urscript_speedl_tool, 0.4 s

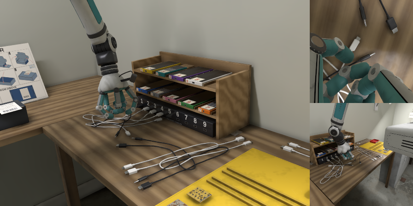R -151 396 973, 14 95 -29, -99 13 -6, 33, tips 0 -30 132, -20 7 93, 17 24 133, 13 1 122, 10 -8 121. Base. Camera 459, -2 34 94, 100 7 0

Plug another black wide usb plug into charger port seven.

speedl(in_tool([-0.037, -0.015, 0.051, 0.18, 0.26, 0.03]), a=5)
rq_move(197)
set_thumb([0.000, 0.000, 0.000])
set_index([0.000, 0.000, 0.000])
set_middle([0.000, 0.000, 0.000])
set_ring([0.000, -0.001, -0.008])
set_little([0.002, -0.001, -0.007])
set_base([0.000, 0.000, 0.000])
